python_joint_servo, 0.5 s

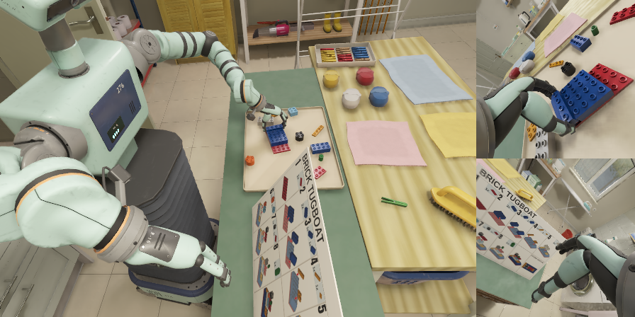R joints 17 129 -4 119 122 -55 49, 429 -361 352, -1 0 -100, 100 0 -1, 81, tips 13 -10 103, 18 89 104, 3 90 105. L joints 34 67 -50 118 50 -89 114, 456 309 32, 2 -1 -100, -91 -41 -1, 58, tips 13 -2 105, 20 -73 105, 6 -73 105. Torso joints 260. Base. Camera 570 -483 748, -23 64 -74, 97 22 -11
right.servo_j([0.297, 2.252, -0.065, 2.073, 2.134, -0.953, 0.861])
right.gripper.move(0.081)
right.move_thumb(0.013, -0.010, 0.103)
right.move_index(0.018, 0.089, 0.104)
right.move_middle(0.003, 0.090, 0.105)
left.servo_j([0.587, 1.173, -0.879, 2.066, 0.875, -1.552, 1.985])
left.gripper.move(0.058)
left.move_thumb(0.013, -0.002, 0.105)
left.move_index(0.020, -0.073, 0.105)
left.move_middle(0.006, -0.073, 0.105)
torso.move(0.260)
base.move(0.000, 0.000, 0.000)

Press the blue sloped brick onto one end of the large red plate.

right.servo_j([0.289, 2.253, -0.059, 2.071, 2.134, -0.953, 0.861])
left.servo_j([0.581, 1.161, -0.885, 2.047, 0.854, -1.535, 1.977])
left.gripper.move(0.044)
left.move_thumb(0.014, -0.020, 0.104)
left.move_index(0.020, -0.064, 0.105)
left.move_middle(0.005, -0.064, 0.104)
base.move(0.000, 0.000, 0.001)
